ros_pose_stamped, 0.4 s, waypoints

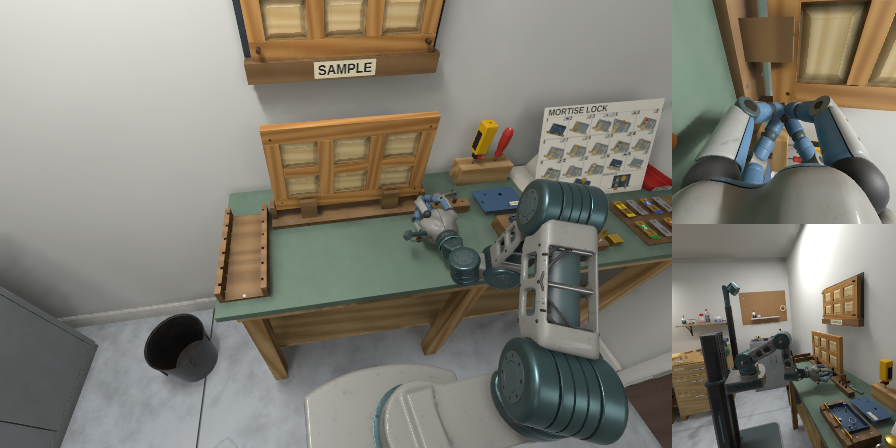R 608 -208 32, 99 -1 -15, 10 -71 70, 6, tips 0 -12 157, 13 0 156, 0 13 157, -12 0 157. Base. Head -9 49. Camera 17 151 656, 65 -10 -75, -15 -99 0
pose: {position: {x: 0.6078, y: -0.2083, z: 0.0316}, orientation: {x: 0.702, y: 0.287, z: 0.600, w: 0.253}}
gripper: {position: 0.0058}
thumb: {thumb_x: 0.0000, thumb_y: -0.0122, thumb_z: 0.1569}
index: {index_x: 0.0129, index_y: 0.0000, index_z: 0.1565}
middle: {middle_x: 0.0000, middle_y: 0.0127, middle_z: 0.1571}
ring: {ring_x: -0.0121, ring_y: 0.0000, ring_z: 0.1573}
base: {forward: 0.0000, left: 0.0000, turn_left: 0.000}
head: {pan: -0.149, tilt: 0.848}

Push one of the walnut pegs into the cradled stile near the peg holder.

pose: {position: {x: 0.6240, y: -0.2015, z: 0.0296}, orientation: {x: 0.686, y: 0.284, z: 0.618, w: 0.259}}
gripper: {position: 0.0000}
thumb: {thumb_x: 0.0000, thumb_y: 0.0027, thumb_z: 0.1493}
index: {index_x: -0.0070, index_y: 0.0000, index_z: 0.1443}
middle: {middle_x: 0.0000, middle_y: -0.0094, middle_z: 0.1436}
ring: {ring_x: 0.0100, ring_y: 0.0000, ring_z: 0.1438}
base: {forward: -0.0001, left: 0.0000, turn_left: 0.000}
